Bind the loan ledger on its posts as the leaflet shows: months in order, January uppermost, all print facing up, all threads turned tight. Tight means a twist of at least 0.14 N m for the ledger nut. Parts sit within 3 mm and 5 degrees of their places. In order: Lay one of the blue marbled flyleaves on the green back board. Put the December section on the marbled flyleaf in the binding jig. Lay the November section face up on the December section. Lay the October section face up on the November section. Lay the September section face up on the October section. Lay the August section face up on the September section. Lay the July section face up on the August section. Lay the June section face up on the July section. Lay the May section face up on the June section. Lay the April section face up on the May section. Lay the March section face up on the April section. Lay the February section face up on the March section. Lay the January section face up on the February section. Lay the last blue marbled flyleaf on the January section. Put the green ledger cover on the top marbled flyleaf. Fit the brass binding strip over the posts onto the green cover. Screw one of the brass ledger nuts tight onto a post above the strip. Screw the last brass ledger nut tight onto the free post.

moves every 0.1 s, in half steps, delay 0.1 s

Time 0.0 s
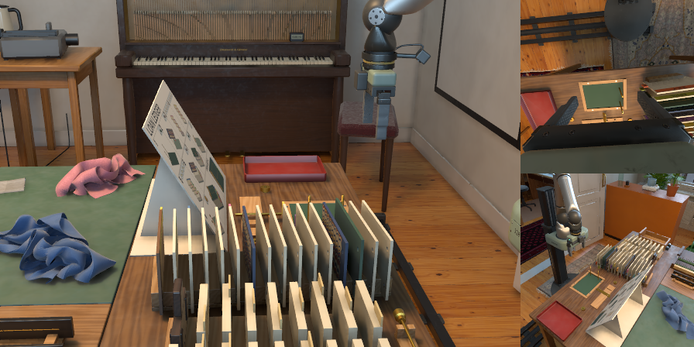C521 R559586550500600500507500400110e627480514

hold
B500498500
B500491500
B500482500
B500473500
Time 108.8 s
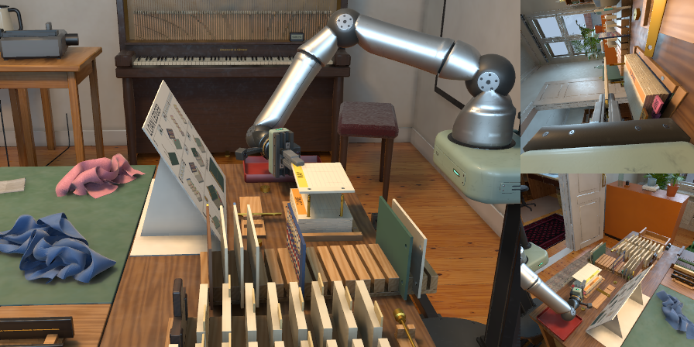C521 R523616570540502408500600502004e554546648

R500516500508500501500
R502512500508500501500
R504508499
R498506500504500499500
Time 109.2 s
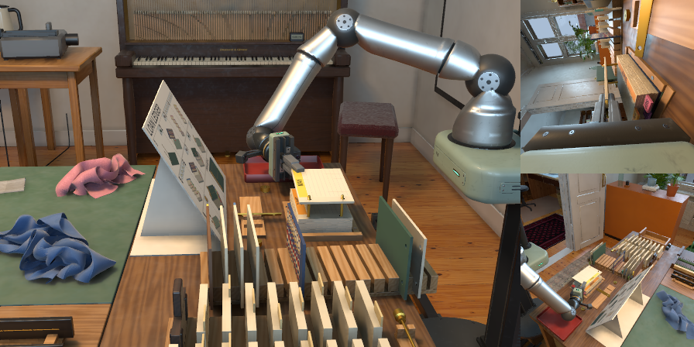C521 R523619570539507408500600508004e554546647

R494508499506498499500
R497514496510498500500
R504520497512500500500
R504514499
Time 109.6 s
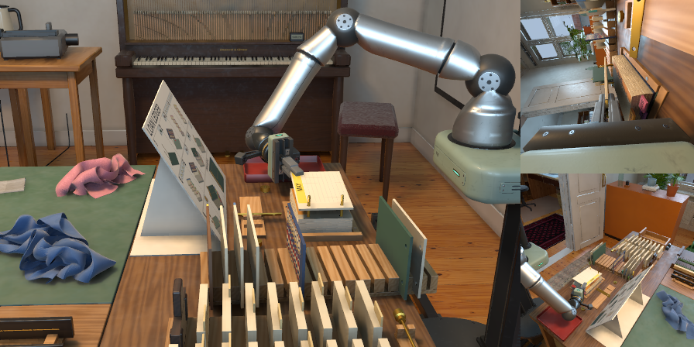C521 R523622570540513409500599514004e553545644

hold
hold
hold
R500500500500500500523
hold
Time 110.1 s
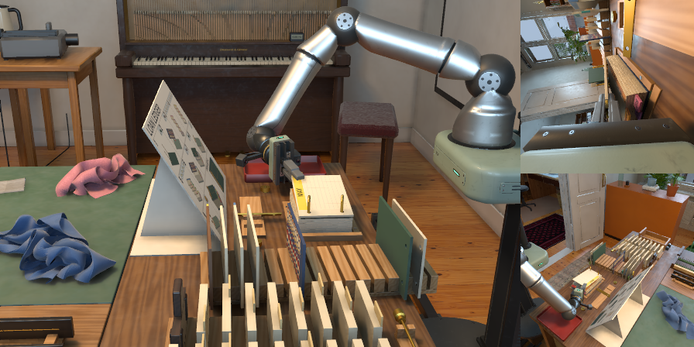C521 R523623570540515409500599516004e553545644

hold
hold
R499500504
R498500512
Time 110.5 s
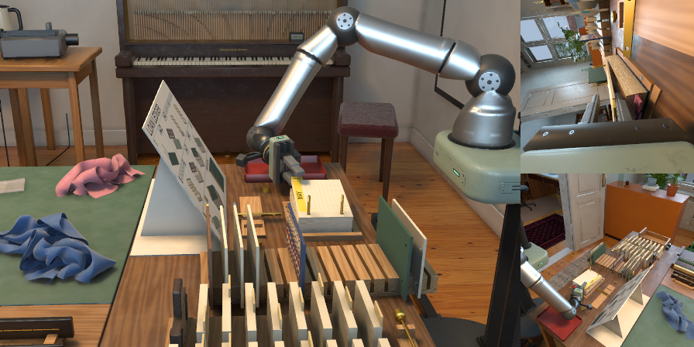C521 R523623570540515409500599516027e553545644

R498500525
R496500541e508502523
R494498550500500502500e508502525
R493496548501500504500e507500521
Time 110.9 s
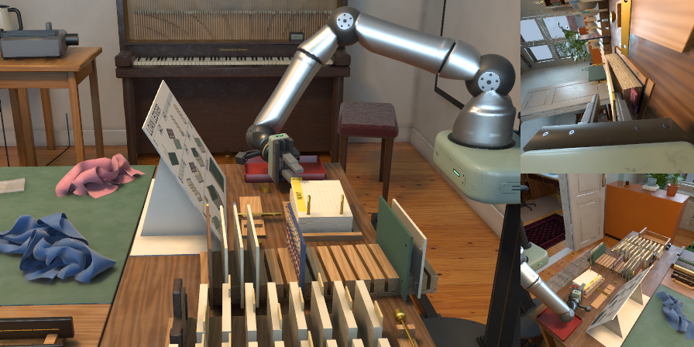C521 R522623577540515409499599516027e555545649

R499490533500498510485
R506480515497496519500
R510472496494496527500
R510466486493496533500
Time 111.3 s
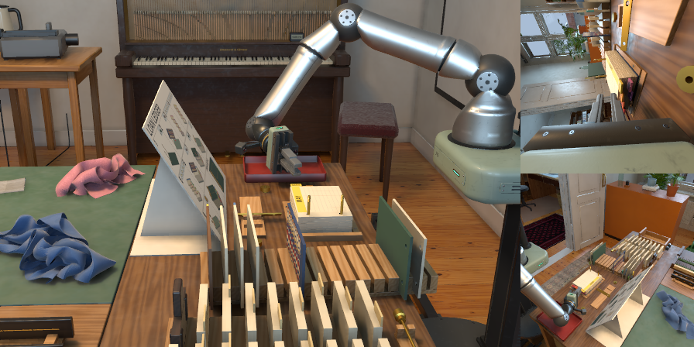C521 R522620582540517410491599515012e557542651

R513464480493496535500
R515464477495496535500
R518466473495496535500
R525474464493496535500
